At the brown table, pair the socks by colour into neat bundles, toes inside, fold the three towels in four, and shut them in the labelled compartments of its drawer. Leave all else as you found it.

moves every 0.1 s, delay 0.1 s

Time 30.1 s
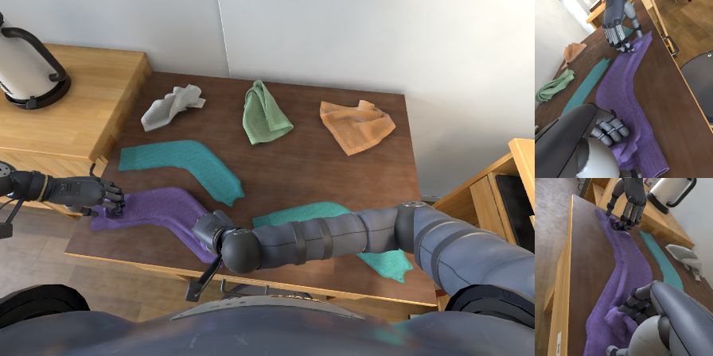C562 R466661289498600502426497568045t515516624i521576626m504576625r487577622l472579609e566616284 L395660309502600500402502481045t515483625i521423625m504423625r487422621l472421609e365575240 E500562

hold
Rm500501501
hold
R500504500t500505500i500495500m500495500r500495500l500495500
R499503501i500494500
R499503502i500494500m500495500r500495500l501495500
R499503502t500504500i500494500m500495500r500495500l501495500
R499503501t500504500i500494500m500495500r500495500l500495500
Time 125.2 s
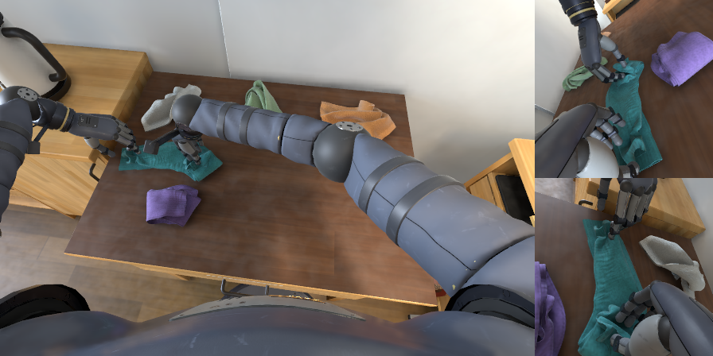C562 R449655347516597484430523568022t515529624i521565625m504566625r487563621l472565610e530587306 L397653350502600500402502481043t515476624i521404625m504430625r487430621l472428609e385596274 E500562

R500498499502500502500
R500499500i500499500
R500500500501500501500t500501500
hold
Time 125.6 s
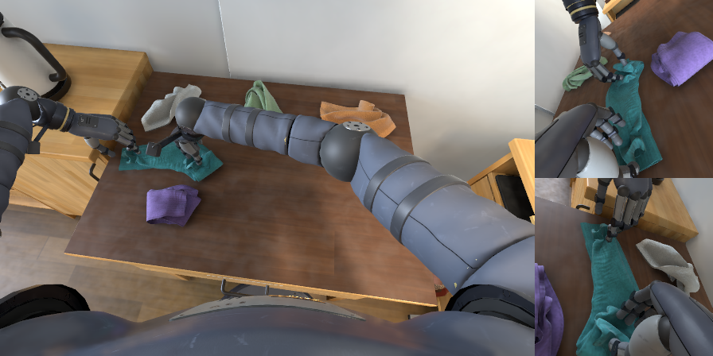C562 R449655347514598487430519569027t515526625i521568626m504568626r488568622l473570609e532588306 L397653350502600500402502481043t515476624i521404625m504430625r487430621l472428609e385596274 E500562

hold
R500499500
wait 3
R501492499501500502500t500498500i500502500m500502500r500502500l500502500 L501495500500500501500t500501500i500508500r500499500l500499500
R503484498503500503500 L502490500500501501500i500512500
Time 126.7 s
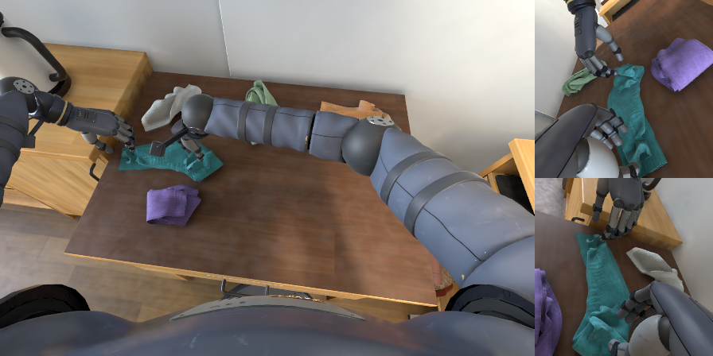C562 R452646345506600494429509570030t515525625i521569626m504569626r488570622l473571609e544588309 L398648350499600500401500485037t515476624i521418626m504430625r487429621l472427609e384595273 E500562

R534491495502501502500e540499502 L508493500500507501500t501494499i500500499m500501500
R534494495501501502500e539498500 L508495499500507500500t500501500i500503500m500499500
R534495495501501502500 L508496498500507500500t500502500
R535496495 L509496498500507500500
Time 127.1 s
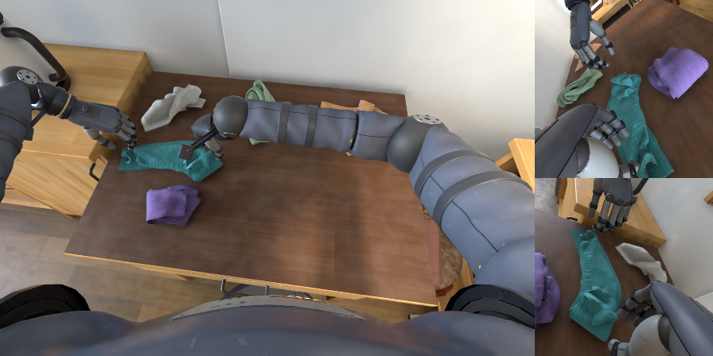C562 R466641343502600498430502571030t515525625i521569626m504569626r488570622l473572609e562588310 L402644350498600500400498495031t515474624i521426625m504430625r487429621l472427609e384594275 E500562

R535497495500501500500 L510497499500507500500
R534498495500501500500 L510498499500507500500
R534499495 L512499498500508500500
R534500494500501500500e533495490 L514500497500509501500
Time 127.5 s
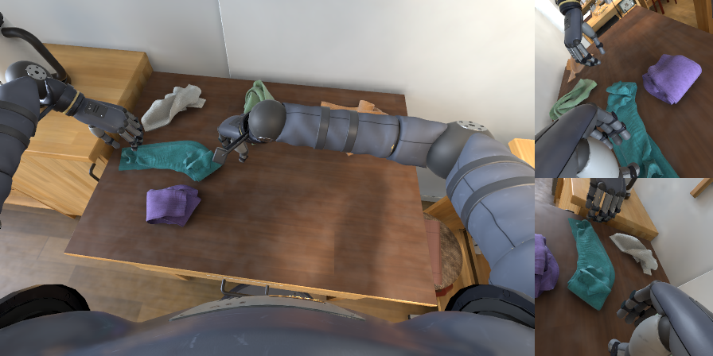C562 R482640341501600500431501573030t515525625i521569626m504569626r488570622l473572609e578588306 L406643349498600500400498506033t515477624i521429626m504429625r487429621l472427609e386594277 E500562

R535500494 L515500497500510501500
R535500494 L517500496500510500500
R534500494 L519500496500510500500
R534500494500501500500 L520500496500511501500
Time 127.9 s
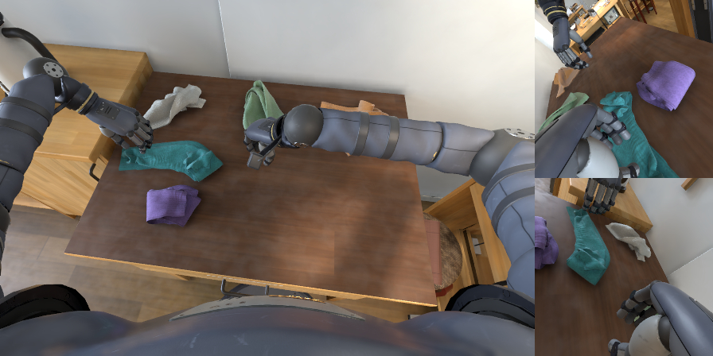C562 R499640338500600500432500573030t515525625i521569626m504569626r488570622l473572609e596586299 L414643347497600500403497523033t515477624i521429626m504429625r487429621l472427609e389595279 E500562

R534500494 L522501495500511501500
R534500494 L523501494500511501500
R535500494499501500500e528487483 L525501494501512501500
R534500495 L525501494501513500500
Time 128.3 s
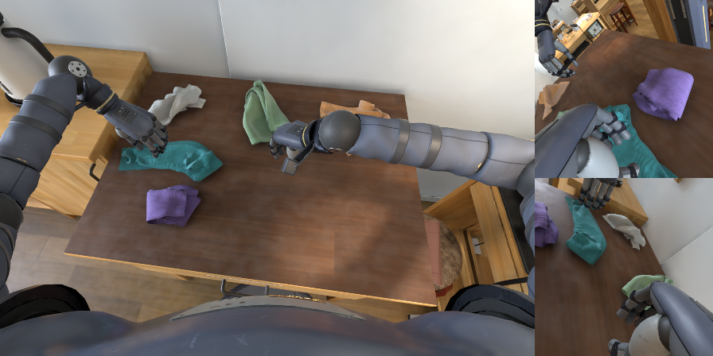C562 R513640335500600500433500574030t515525625i521569626m504569626r488570622l473572609e606584293 L422644346496600501407496537033t515477624i521429626m504429625r487429621l472427609e391596281 E500562

R530500495500501500500 L524501495500512500500
R526500495 L521501496500510501500
R520500496 L516502496500507501500
R513500497 L511501497500505500500
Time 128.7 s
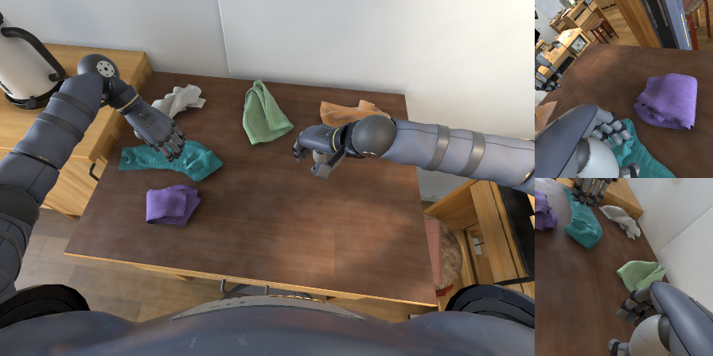C562 R526639333500600500434500575030t515525625i521569626m504569626r488570622l473572609e616578285 L433644343495600503416494553033t515477624i521429626m504429625r487429621l472427609e395598284 E500562

R506500499 L505500498
R502500500
hold
hold
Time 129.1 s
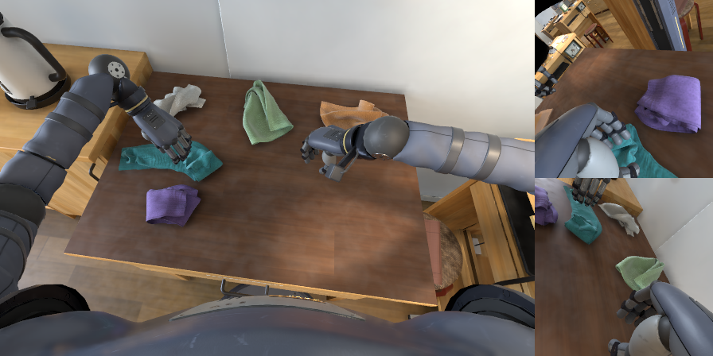C562 R530639332500600500434500575030t515525625i521569626m504569626r488570622l473572609e619577282 L436644342495600503418494557033t515477624i521429626m504429625r487429621l472427609e396598285 E500562

L505501500500502500500
L511501500500504500500
L517501500500506501500
L521502500501508501500
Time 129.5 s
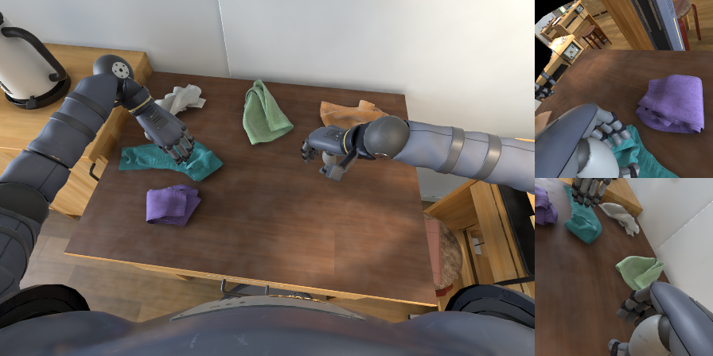C562 R530639332500600500434500575030t515525625i521569626m504569626r488570622l473572609e619577282 L438645343495600503420494560033t515477624i521429626m504429625r487429621l472427609e398599286 E500562

L524504500501509500500
L523506499501508500500
L521509498501507501500
L520512498500506501500
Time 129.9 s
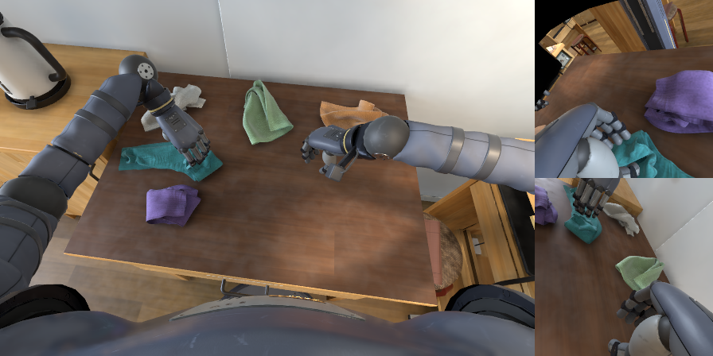C562 R530639332500600500434500575030t515525625i521569626m504569626r488570622l473572609e619577282 L448646342495600505428493569033t515477624i521429626m504429625r487429621l472427609e404600289 E500562

L517515498500504500500
L513517497
L506518497500501500500
L502517498
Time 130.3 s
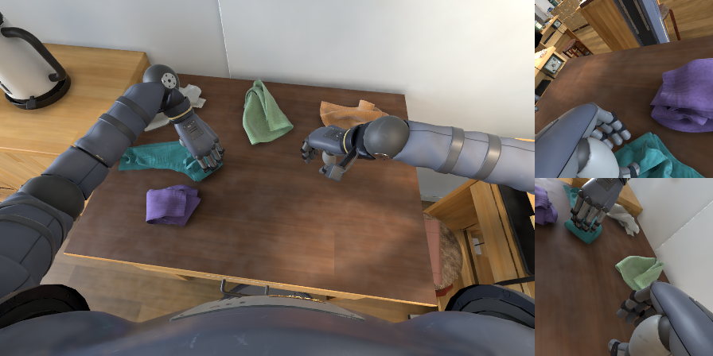C562 R530639332500600500434500575030t515525625i521569626m504569626r488570622l473572609e619577282 L456654341495600505433492574033t515477624i521429626m504429625r487429621l472427609e410603290 E500562

L500514498i500501499r500502500l500503500
L500509499t500496499i500504499m500501500r500505500l500506500
L500504500t501492499i500505499m500502500
Lt501491499
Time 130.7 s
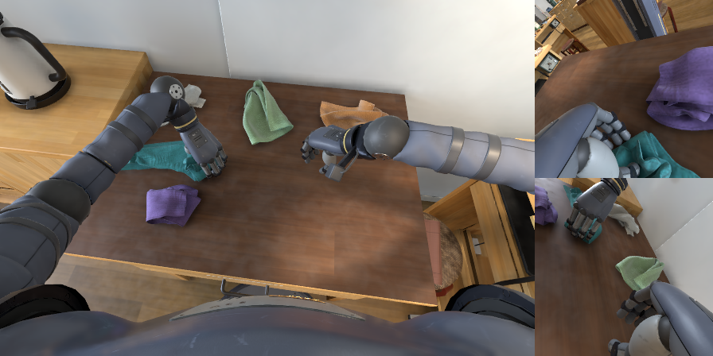C562 R530639332500600500434500575030t515525625i521569626m504569626r488570622l473572609e619577282 L456659341495600505433492574031t515476624i521431625m504429625r487432621l472430609e411604290 E500562

Li500503500r500502500
Lt500498500m500501500r500503500l500502500
Lt500501500m500501500l500503500
L500501500t499502500m500501500r500503500
L500502500i500499500
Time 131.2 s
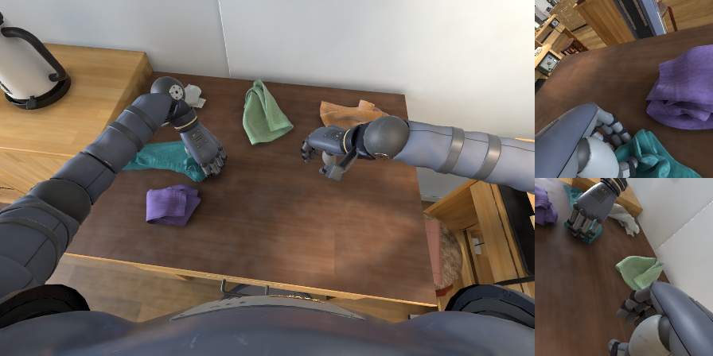C562 R530639332500600500434500575030t515525625i521569626m504569626r488570622l473572609e619577282 L456659341495600506433492574022t516470623i521436625m504432625r487436622l472434609e411604290 E500562

L500502500t500502501
L500502500t500502501
L500503500t500502501
Li500500501
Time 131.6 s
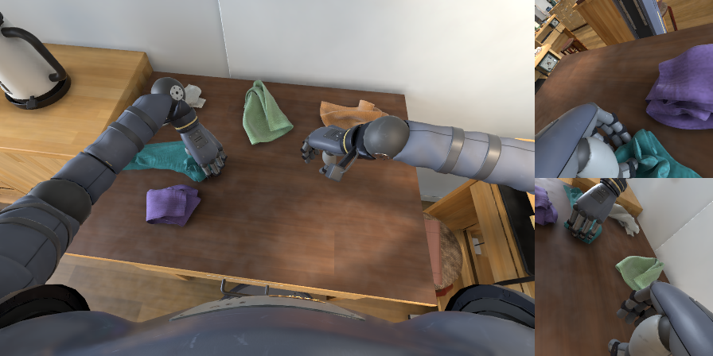C562 R530639332500600500434500575030t515525625i521569626m504569626r488570622l473572609e619577282 L456660341495600506433492574023t515471624i521435625m504432625r487438622l472436609e411604290 E500562

hold
Ll500501500
Lr500501500
Lm500501501
hold
Li500501500m500501500l501501500
Lr500501500
hold
Lt500500501m500501500
L499503501t500492498i500505498m500503499
L498502502t501480494i500511496m500506498l500501500
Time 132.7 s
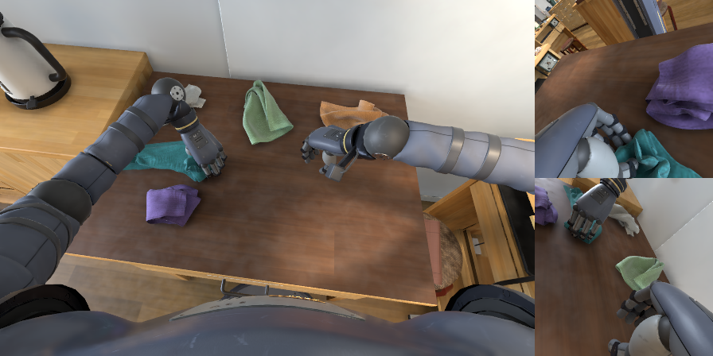C562 R530639332500600500434500575030t515525625i521569626m504569626r488570622l473572609e619577282 L456660341494600506433492574022t516471624i521435626m504433625r487439622l473438609e411604290 E500562

L498502502t503470488i500517494m500509497r500501500
Lm500508497
L499502501t503479490i499513496m500507498r501503500l500502500
L498502501t503478490i499514495m500507498
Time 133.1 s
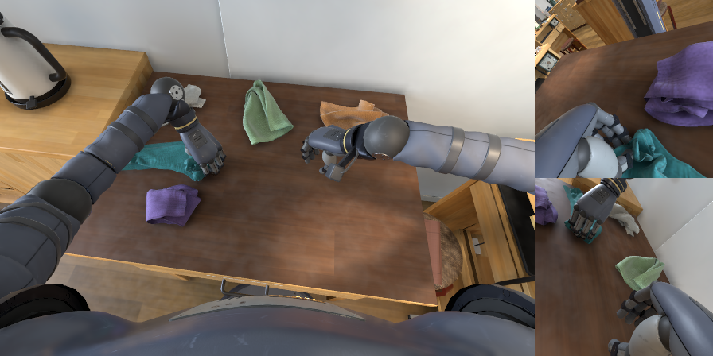C562 R530639332500600500434500575030t515525625i521569626m504569626r488570622l473572609e619577282 L455660341495600506433492574004t516459621i522441624m504439624r487440622l473439609e411604290 E500562

L498502502i499515495m500507498r500503500l500503500
L498502502t503477489i499516494m500508497r500503500l500503500
L498502502i498517494r500503500
L497503502m501509497r500503499l500502500
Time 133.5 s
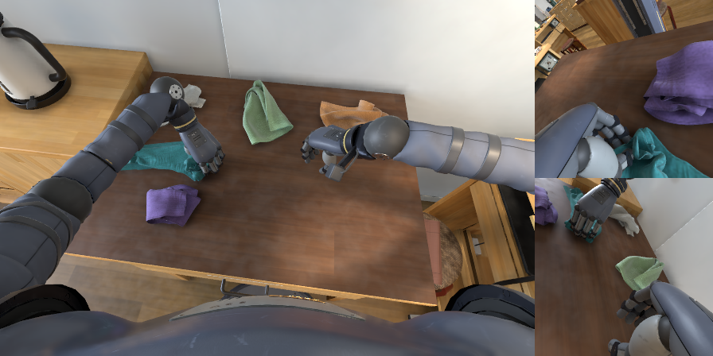C562 R530639332500600500434500575030t515525625i521569626m504569626r488570622l473572609e619577282 L455660342495600506433492574003t516459621i522441625m504440624r487442622l473442609e411604291 E500562

L497503502t503476488
L498503502i499518493r500502500
L498503502r500502500l500501500
Lt503475488m500509497
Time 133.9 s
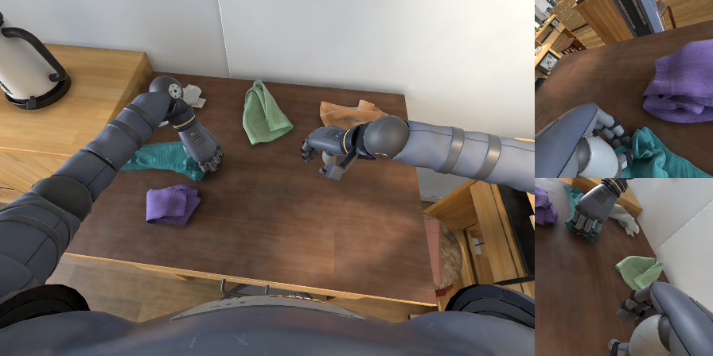C562 R530639332500600500434500575030t515525625i521569626m504569626r488570622l473572609e619577282 L454660343495600506433492574003t516459622i520441625m505441624r487444622l473444609e411604291 E500562

Lr500502499
Li500519493l500501500
L499504501m500509496r500503500
Lt503474487i499520492m500510496l500501500
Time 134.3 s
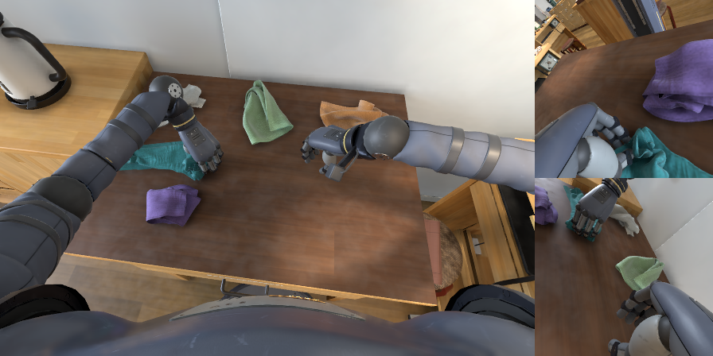C562 R530639332500600500434500575030t515525625i521569626m504569626r488570622l473572609e619577282 L454660343495600506433492574002t517459622i522442626m504441625r487445622l473445609e411604291 E500562

L498504500l500501500
hold
Lm501510496r501502499l500501500
hold
Lt502473487
hold
L497502500r500502499
L496499500499499500500l500501500
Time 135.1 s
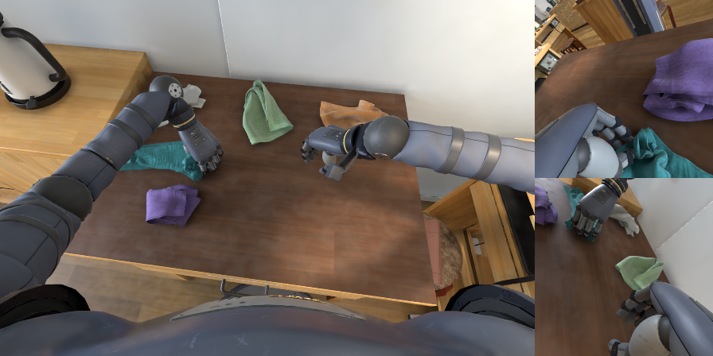C562 R530639332500600500434500575030t515525625i521569626m504569626r488570622l473572609e619577282 L454660343495600506433492574002t518459622i525442626m504442625r488447622l472446609e411604291 E500562

L495495501498497499500t501472486i495520492
L494490503498496498500m500511495
L493487503498495498500r500502500
L492486503498494497500
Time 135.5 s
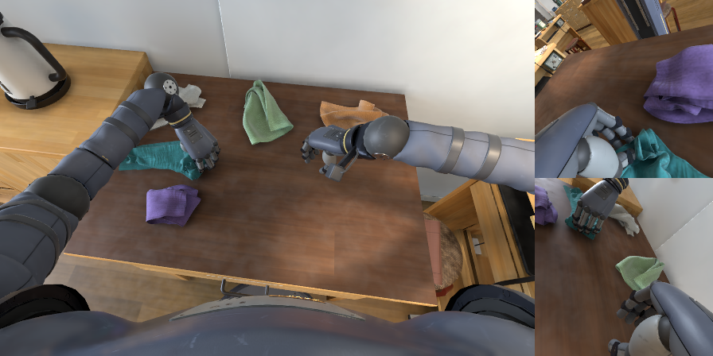C562 R530639332500600500434500575030t515525625i521569626m504569626r488570622l473572609e619577282 L452657344496600503430495571002t518459623i526443626m503442625r487448622l472447609e410602291 E500562

L491487503497493497500r500502500
L491488504497492496500l500501500
L490488504497491496500
L489489504497490496500
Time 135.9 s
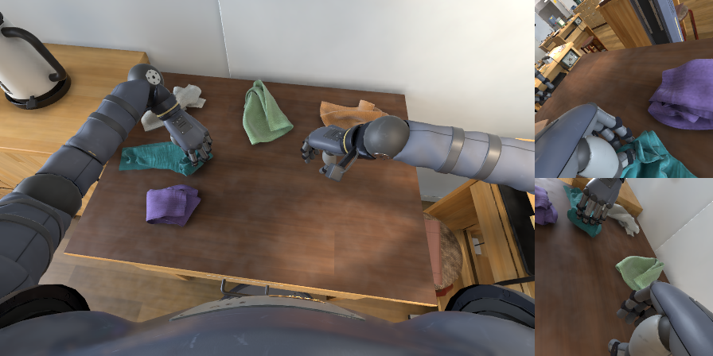C562 R530639332500600500434500575030t515525625i521569626m504569626r488570622l473572609e619577282 L449651345502600499422502562001t518459623i526443626m503443625r487449622l472448609e407601290 E500562

L489490504497489496500
L490491504497489496500
L490493504498489495500
L489494504498489495500
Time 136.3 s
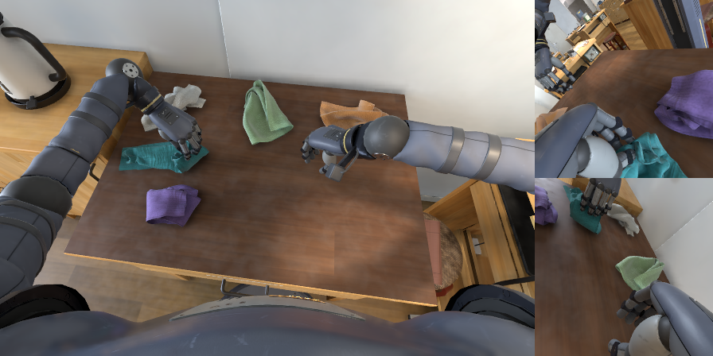C562 R530639332500600500434500575030t515525625i521569626m504569626r488570622l473572609e619577282 L445647347507600495414509550001t518459623i526443626m503443625r487449622l472448609e404601289 E500562

L489496504498489496500
L489498504498489496500
L489500504498489495500
L490501503499489495500
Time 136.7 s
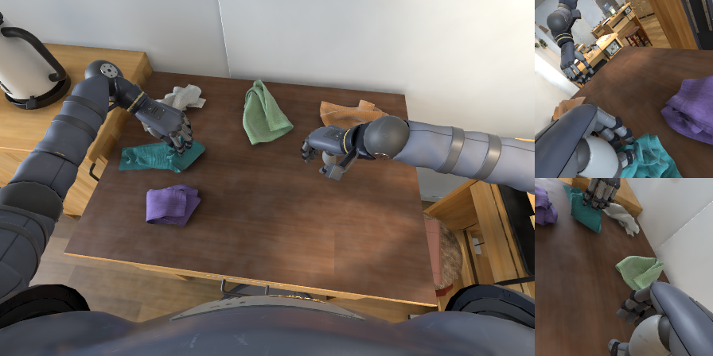C562 R530639332500600500434500575030t515525625i521569626m504569626r488570622l473572609e619577282 L440645348515599494407516534001t517459623i526443626m503442625r487449622l472448609e401601287 E500562

L490503503499488495500
L490504503499489495500
L490505503500489496500
L490506503500489496500
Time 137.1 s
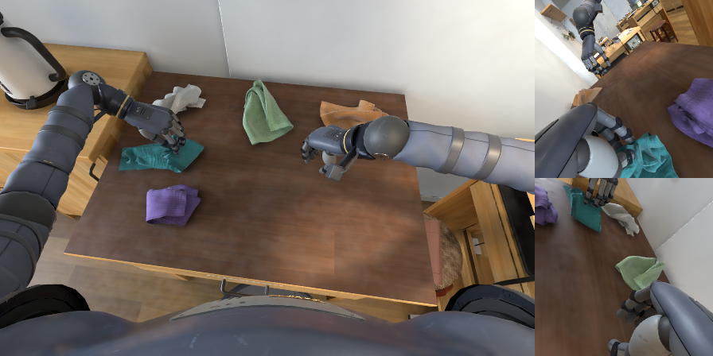C562 R530639332500600500434500575030t515525625i521569626m504569626r488570622l473572609e619577282 L436646350524597496405525517001t517459623i526443626m503442625r487449622l472448609e399602283 E500562

L489507503500489495500
L488509503500489494500
L489510504500491494500
L489512504500493495500
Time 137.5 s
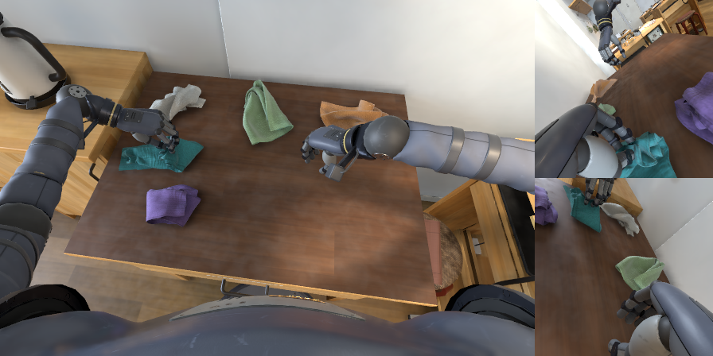C562 R530639332500600500434500575030t515525625i521569626m504569626r488570622l473572609e619577282 L431649352532595500405532501001t516459623i526443626m503442626r487449622l472448609e397604278 E500562

L491511503500494496500m502511495
L493510502500496497500
L494509502501497497500t503472486
L496506502500498498500
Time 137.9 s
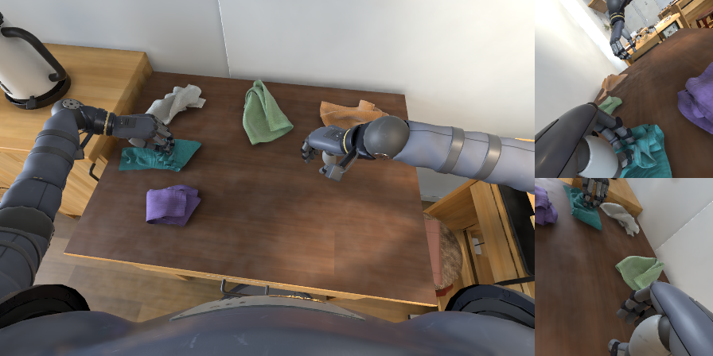C562 R530639332500600500434500575030t515525625i521569626m504569626r488570622l473572609e619577282 L427654353538592503408538492001t516459623i526443626m504442626r487449622l472448609e398605278 E500562

L498504501500499499500
L499501500
hold
hold
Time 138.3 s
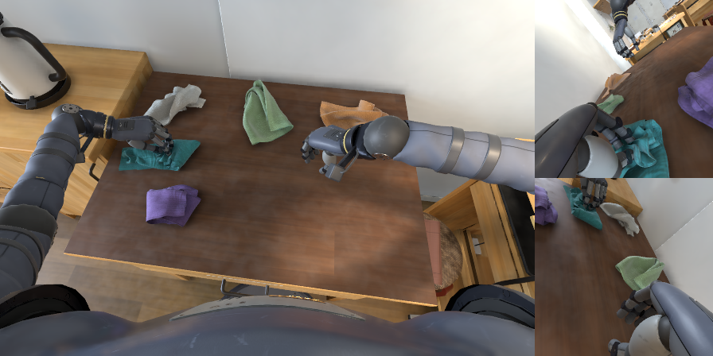C562 R530639332500600500434500575030t515525625i521569626m504569626r488570622l473572609e619577282 L426656354540591504409541491001t516458623i526443626m504442626r487449622l472448609e399605279 E500562

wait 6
Lt503474487i494518492m500510495l500499500
Lt501488495i495509496m500503498r500494500l499493501
Lt499507501i496496499m500495499r500488500l499489501
Lt500515501i498490499m500492499r500484500l500487500
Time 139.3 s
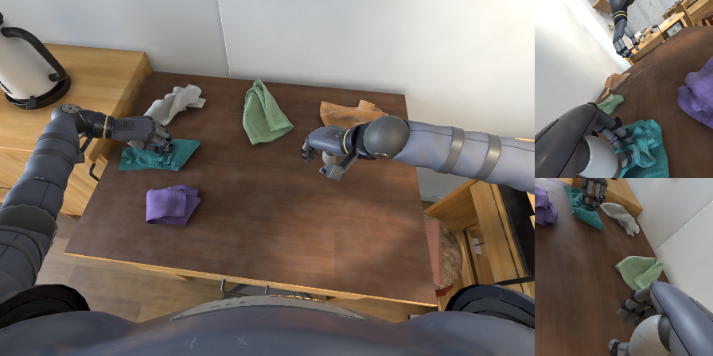C562 R530639332500600500434500575030t515525625i521569626m504569626r488570622l473572609e619577282 L426656354540592504409540491002t515459623i524443626m504441626r487447622l472446609e399605279 E500562

Lt500516501i498489499m500492499r500490499
Lt500511501i499493500m500495500r500495499l501493499
Lt500504500m500499500
Lt500500501
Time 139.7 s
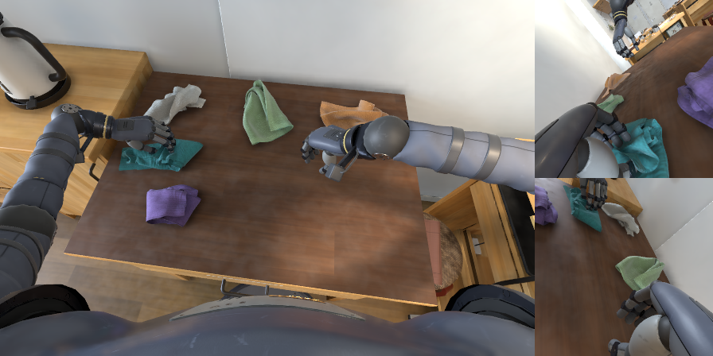C562 R530639332500600500434500575030t515525625i521569626m504569626r488570622l473572609e619577282 L426656354540592504409540491027t515474624i521432625m504432625r487433621l472433609e399605279 E500562

L499499500i500501500
Lt500497500r500504500l500504500
L499499500t500492498i500503500m500502500r500505500
L499499500l500504500
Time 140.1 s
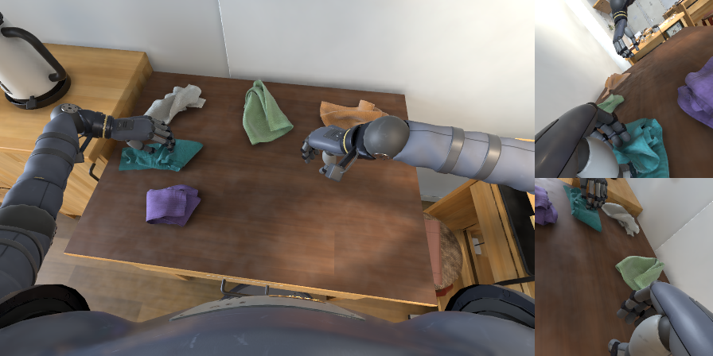C562 R530639332500600500434500575030t515525625i521569626m504569626r488570622l473572609e619577282 L426656354540592504409540491026t515474625i521433625m504433625r487433621l472432609e399605279 E500562

L499498500t500502500i500499500m500499500r500496500l500496500
hold
Lt500505501
L499499500
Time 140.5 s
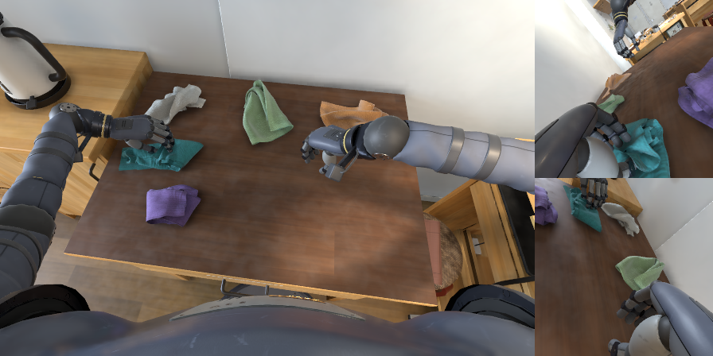C562 R530639332500600500434500575030t515525625i521569626m504569626r488570622l473572609e619577282 L426655354540592504409540491023t515471624i521433625m504433625r487433621l472431609e398605279 E500562

hold
hold
hold
L499496499500500501500t500504500i500497500m500497500r500497500l500497500
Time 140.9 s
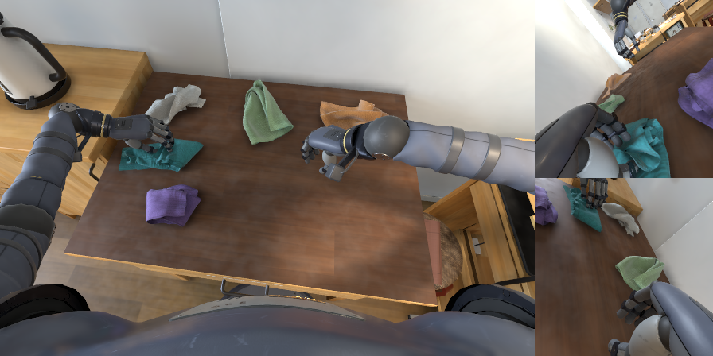C562 R530639332500600500434500575030t515525625i521569626m504569626r488570622l473572609e619577282 L425655354540592504409540491026t515473624i521432625m504432625r487432621l472430609e398605279 E500562

L497490499500499502500
L493485499499499503500
L489483498499499504500
L484487498499499507500
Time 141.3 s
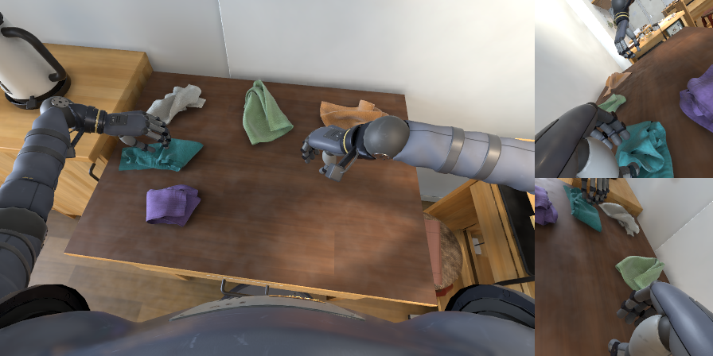C562 R530639332500600500434500575030t515525625i521569626m504569626r488570622l473572609e619577282 L423650354536593504408537489032t515477624i521429625m504429625r487429621l472427609e396604277 E500562

L481494499499499509500
L480497499499499509500
L479498499499499509500
L479499499499499510500
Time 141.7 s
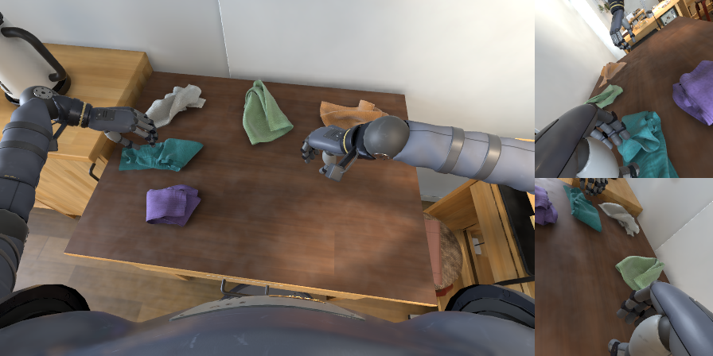C562 R530639332500600500434500575030t515525625i521569626m504569626r488570622l473572609e619577282 L414648353524597503404524487033t515477624i521429625m504429625r487429621l472427609e391601276 E500562

L479500499499500509500
L480502499499500508500
L480505498499500508500
L483508498499500507500
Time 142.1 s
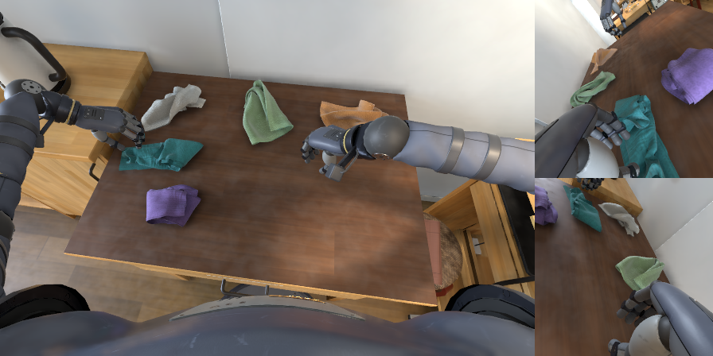C562 R530639332500600500434500575030t515525625i521569626m504569626r488570622l473572609e619577282 L403649352509600502401509486033t515477624i521429625m504429625r487429621l472427609e388597276 E500562

L487509498499500505500
L491508499499500503500
L494506499500500502500
L497503499
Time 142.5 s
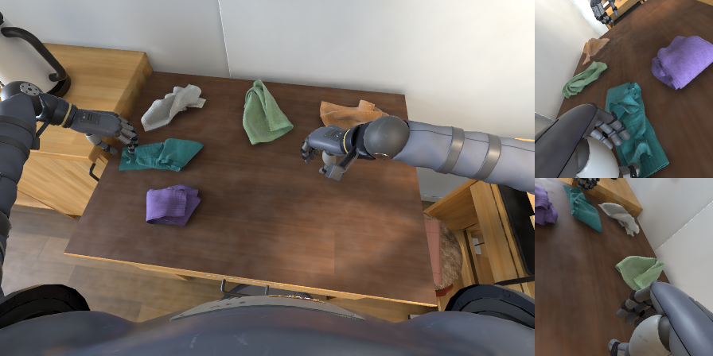C562 R530639332500600500434500575030t515525625i521569626m504569626r488570622l473572609e619577282 L398652352504600500401504486033t515477624i521429625m504429625r487429621l472427609e387596276 E500562

hold
hold
hold
L499503500500500499500t500497500r500503500l500503500
L498506499500500497500t501488498i500505499m500503499
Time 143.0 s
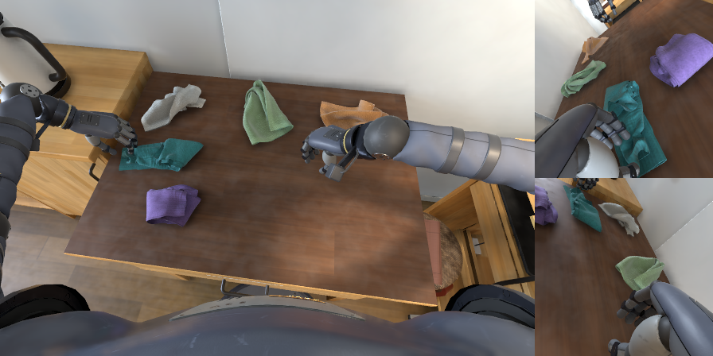C562 R530639332500600500434500575030t515525625i521569626m504569626r488570622l473572609e619577282 L398653351503600501401503486033t515477624i521429625m504429625r487429621l472427609e387597276 E500562

L498508499500500497500t500497500i500501500m500501500
L499511499500500497500t501489497i500506499m500503499
L499511499t500504501i500501501m500502501
L499509499t500497500i500501500m500501500r500503500l500503500
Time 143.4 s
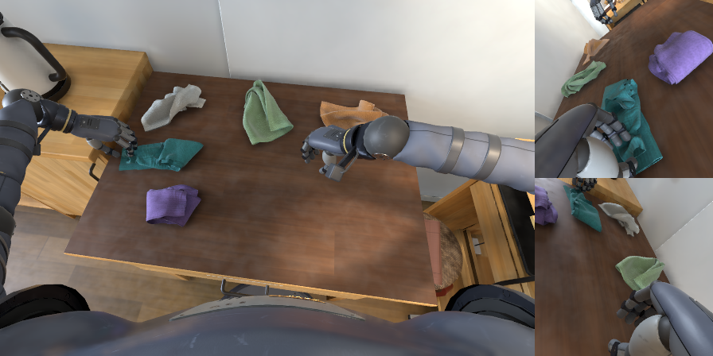C562 R530639332500600500434500575030t515525625i521569626m504569626r488570622l473572609e619577282 L397656351508600501401508486022t515469623i521433625m504431625r487432621l472430609e389597277 E500562

L500507500t499506502i500498501m500500501r501500500l500500501
L500505500l500499500
L500502500r500499500
Lt500502500
